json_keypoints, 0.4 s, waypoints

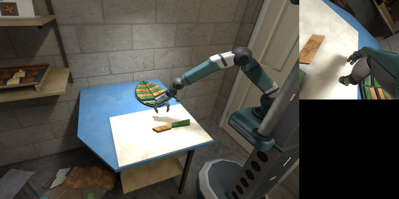R 378 544 67, 3 -15 -99, 39 91 -13, 56, tips 15 11 124, 21 82 126, 4 82 125. Base. Camera -391 922 711, 79 -29 -54, -33 -94 2
{"arm": {"points": [374.0, 562.4, 186.0, 363.0, 509.8, 72.2, 392.5, 579.0, 62.7], "thumb": [15.2, 11.2, 124.4], "index": [21.5, 82.0, 125.6], "middle": [4.0, 82.1, 125.0]}, "base": [0.0, 0.0, 0.000]}

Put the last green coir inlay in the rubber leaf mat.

{"arm": {"points": [375.5, 560.6, 190.8, 332.6, 492.8, 84.3, 392.3, 589.7, 61.8], "thumb": [15.2, -16.4, 121.0], "index": [21.0, 109.9, 121.3], "middle": [3.9, 110.4, 122.6]}, "base": [-0.1, 0.0, 0.000]}
